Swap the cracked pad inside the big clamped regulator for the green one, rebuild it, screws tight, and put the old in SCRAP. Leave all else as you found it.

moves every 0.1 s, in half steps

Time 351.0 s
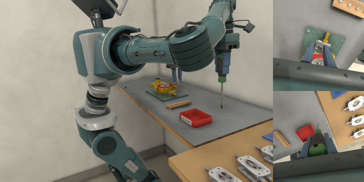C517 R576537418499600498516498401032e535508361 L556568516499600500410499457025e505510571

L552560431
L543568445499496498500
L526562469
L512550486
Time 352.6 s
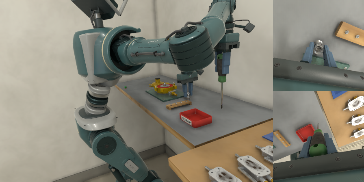C517 R576537418499600498516498401032e535508361 L566586504500600499411500454031e512521556

hold
hold
hold
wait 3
L500494500
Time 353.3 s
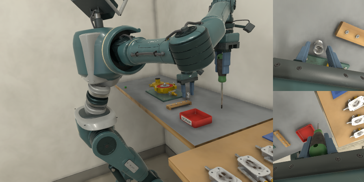C517 R576537418499600498516498401032e535508361 L566586504500600500411500454045e512521556

L500482500
L497466505
L490448513
L478440530500502500485
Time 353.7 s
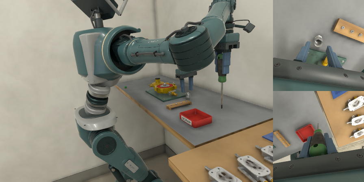C517 R576537418499600498516498401032e535508361 L564577506500600499411500455045e512517558

L460442552500504500500
L448452569501504502500e458468579
L441462577501504502500
L438474577501506502500
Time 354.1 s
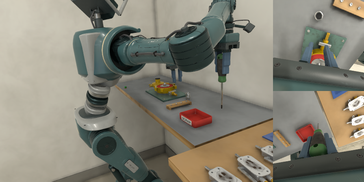C517 R576537418499600498516498401032e535508361 L552567521500600500409500457030e503511574

L438482580500506500500
L439492578500504500500
L445504569501504502500
L458516553500504503500e448500544
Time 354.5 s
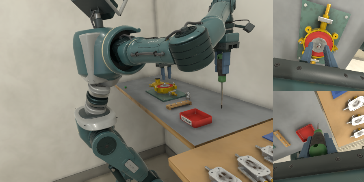C517 R576537418499600498516498401032e535508361 L540566536500600500408500461030e489511589

L476522531e470502524
L490518513500502500500e488506507
hold
L500502500
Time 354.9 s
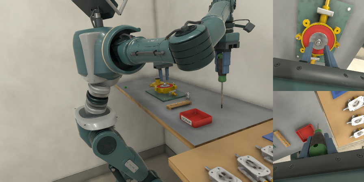C517 R576537418499600498516498401032e535507361 L538569539500600500408500462030e485511592

hold
hold
L500508500
L500518500
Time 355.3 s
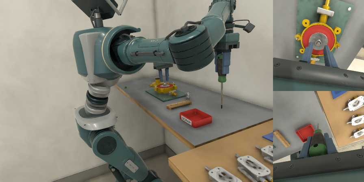C517 R576537418499600498516498401032e535507361 L538571539500600500408500462030e485512592

L500522500
L500518500
L500510500
L500504500
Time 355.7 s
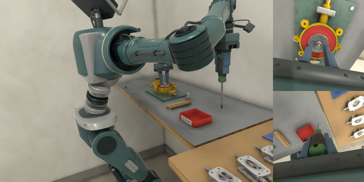C517 R576537418499600498516498401032e535507361 L538574539500600500408500462030e485513592

hold
hold
L500500500501500502470
hold
L500500500500500500500
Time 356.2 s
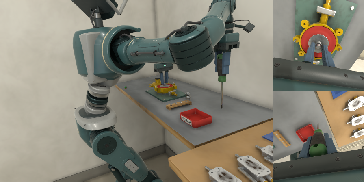C517 R576537418499600498516498401032e535507361 L538574539500600500408500462020e485513592

hold
hold
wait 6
L500494500
L500486500
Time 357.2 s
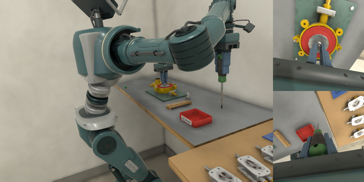C517 R576537418499600498516498401032e535507361 L538574539500600500408500462010e485513592

L500478500
L500472500
L497468505500498500500
L487468513500494500500
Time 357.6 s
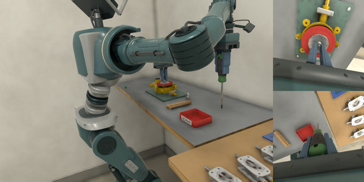C517 R576537418499600498516498401032e535507361 L538569539500600500408500462010e485511592

L463474534500486500500
L442480559500478500500
L429492571500476500500
L423504573500478500500e398498542
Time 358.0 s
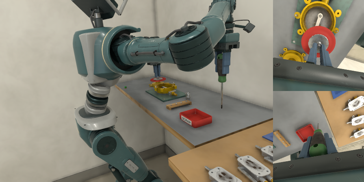C517 R576537418499600498516498401032e535507361 L526564551500600500414500449010e470509600

L423516573501480502500e395502535
L425522572501480502500e395504525
L426530571501480502500
L429536569500480500500
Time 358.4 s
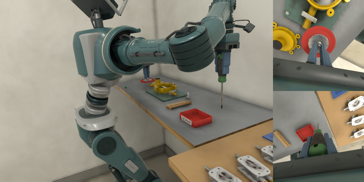C517 R576537418499600498516498401032e535508361 L510569566500600500423500436010e447510606

L436550561500480500500
L446560551501480502500
L468556530501488502500
L489548511
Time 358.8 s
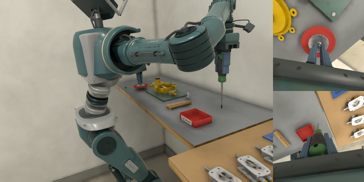C517 R576537418499600498516498401032e535508361 L499581577500600500432500427010e431514606

L498536501500498500500
L500522500
L500510500
hold
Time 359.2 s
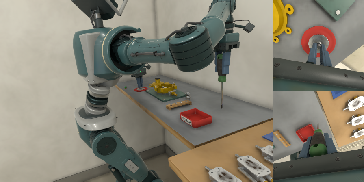C517 R576537418499600498516498401032e535508361 L498586577500600500433500426010e431515606

hold
L500502500500500500520
hold
hold
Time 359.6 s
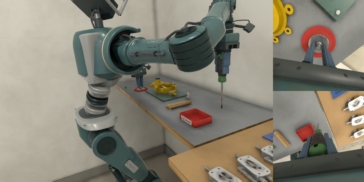C517 R576537418499600498516498401032e535508361 L498586577500600500433500426025e431515605

hold
hold
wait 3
L502490499500502500500
L503476498
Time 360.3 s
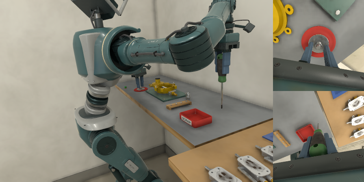C517 R576537418499600498516498401032e535508361 L498586577500600500432500426030e431515606

L516460485500506500496
L540448466500516500500
L560446447500524500500e582482504
L570454437500524500500
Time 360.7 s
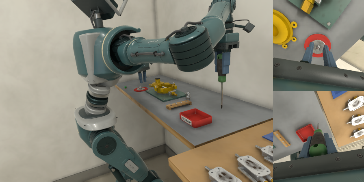C517 R576537418499600498516498401032e535508361 L506576570500600500425500434026e441513606

L576466432500522500500
L580476430498522501500
L581484428500522500500
L581492428499524498500
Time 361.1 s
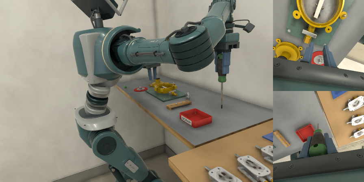C517 R576537418499600498516498401032e535508361 L523570555499600501415500448026e465511602

L570508437499524498500
L554528452499522498500e568510464
L533536471500514500500
L513534487
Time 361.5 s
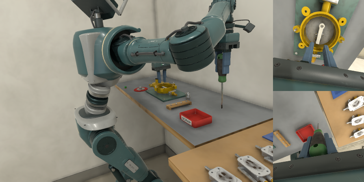C517 R576537418499600498516498401032e535508361 L536574545499600500408499461026e481513595

L502526496499502498500
hold
L500502503
hold
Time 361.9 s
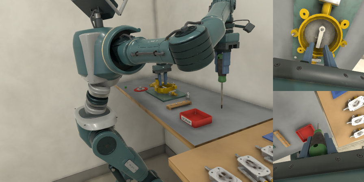C517 R576537418499600498516498401032e535508361 L536577544500600500407500462026e481515595

hold
L500502500
L500506500
L500512500
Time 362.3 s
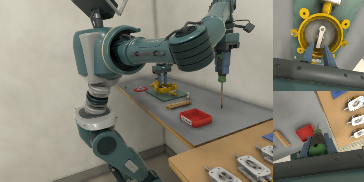C517 R576537418499600498516498401032e535508361 L536578544500600500407500462026e481516595

L500516500
L501518502
L501516502
L500510500
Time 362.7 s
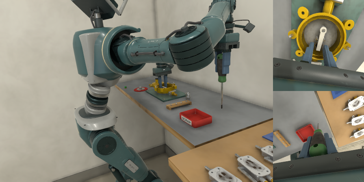C517 R576537418499600498516498401032e535508361 L536582545500600500407500462026e481517594

hold
hold
hold
L498500501502500499474
hold
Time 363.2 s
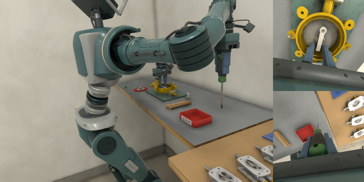C517 R576537418499600498516498401032e535508361 L536582545500600500407500462018e481518594

L500498500
hold
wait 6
L500498500
L500490500
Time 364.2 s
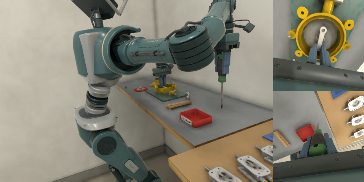C517 R576537418499600498516498401032e535508361 L536582545500600501407500462009e481517594

L500482500
L500476500
L500470500
L500464500
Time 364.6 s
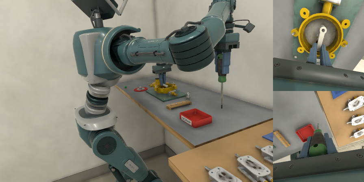C517 R576537418499600498516498401032e535508361 L536577545500600501407501462009e481515595

L491454489
L474442470e503466500
L456450448
L440478430
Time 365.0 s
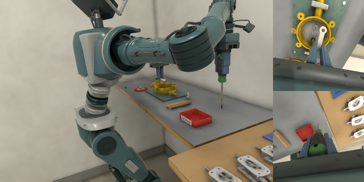C517 R576537418499600498516498401032e535508361 L531566538501600501407501462009e481509595

L432514421498500501500
L435542424
L444564435
L459582451
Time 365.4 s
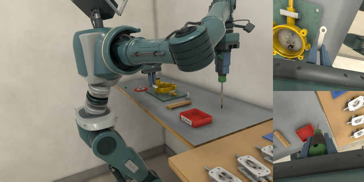C517 R576537418499600498516498401032e535508361 L519571524501600501407501462009e487515591

L474582470498500501500e513544484
L487568487
L496548495
L499532498
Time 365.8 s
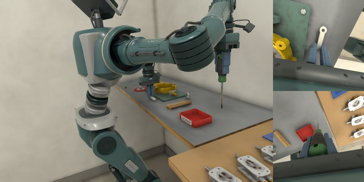C517 R576537418499600498516498401032e535508361 L514589518500600500408500462009e488523588

L500518500
L501508502
hold
hold
L500500500
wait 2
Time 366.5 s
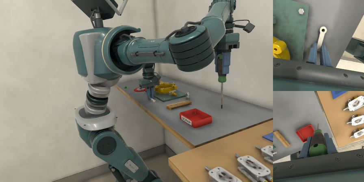C517 R576537418499600498516498401032e535508361 L514591518500600500408500462009e488524588

hold
L500500500500500500516
hold
hold
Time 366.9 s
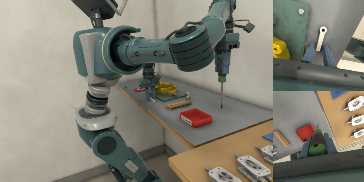C517 R576537418499600498516498401032e535508361 L514591518500600500408500462025e488524588

hold
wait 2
L500494500
L501482502
L504460505
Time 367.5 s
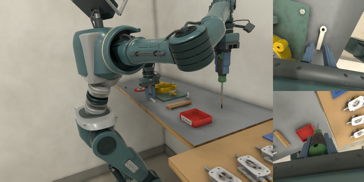C517 R576537418499600498516498401032e535508361 L514588519500600500408500462025e488523588

L509432511
L517416522
L531418539
L546430555
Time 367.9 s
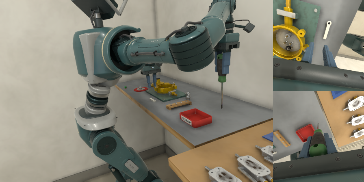C517 R576537418499600498516498401032e535508361 L519571525500600500407500462025e486514591

L557448569
L562474576
L563502577
L554528569502500499500e488506507
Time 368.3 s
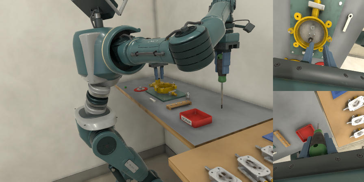C517 R576537418499600498516498401032e535508361 L532567541500600500408499462025e481511595

L535556544
L516564520
L505552506
L501530502
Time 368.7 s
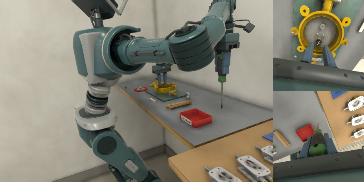C517 R576537418499600498516498401032e535507361 L535578545500600500407500462025e480515595

L500512500
hold
hold
L500504497
L500506497
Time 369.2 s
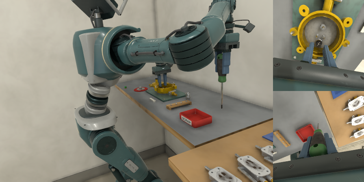C517 R576537418499600498516498401032e535507361 L535580545500600500407500462025e480516595

L499512498
L500516500
L500518500
L500516500
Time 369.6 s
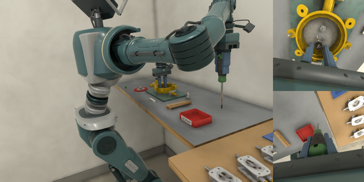C517 R576537418499600498516498401032e535507361 L535583545500600500407500462025e480518595

L500510500
hold
hold
L500500500500500500486
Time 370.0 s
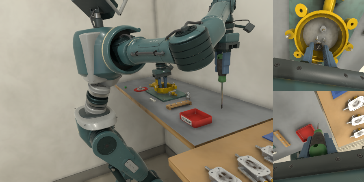C517 R576537418499600498516498401032e535507361 L536584545500600500407500462025e480519595

hold
hold
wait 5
L500498500
L500492500
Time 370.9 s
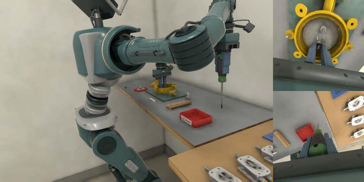C517 R576537418499600498516498401032e535507361 L536584545500600500407500462015e480519595

L500486500
L500480500
L500474500
L500466500
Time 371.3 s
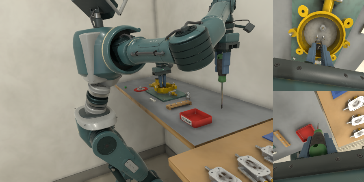C517 R576537418499600498516498401032e535507361 L536580545500600500407500462015e480517595

L499458498
L488448494500506500500
L473444485500512500500e492468506
L445460469500520500500e487472510
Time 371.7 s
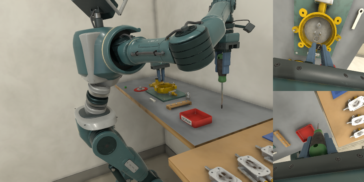C517 R576537418499600498516498401032e535507361 L533569544501600500406501466015e479511596

L418486455501526502500
L406514449500528503500
L410536451498528501500
L427564459498524501500
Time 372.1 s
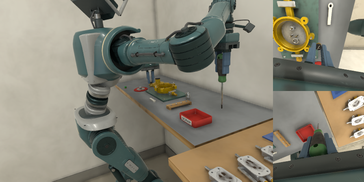C517 R576537418499600498516498401032e535508361 L514571533500600501401500486015e476512597

L448578470498520501500
L471574482498512501500
L487558493500506500500
L496540498
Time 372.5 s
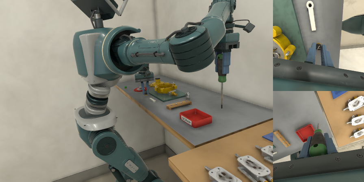C517 R576537418499600498516498401032e535508361 L507586529500600500400500496015e476521597

L500524500
L501512502
hold
hold
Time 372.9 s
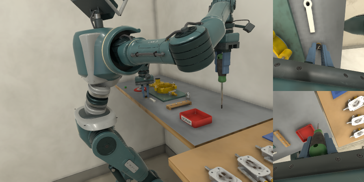C517 R576537418499600498516498401032e535508361 L507589529500600500400500496015e476523596

L500500500
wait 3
L500500500500500500510
L500500500500500500509
hold
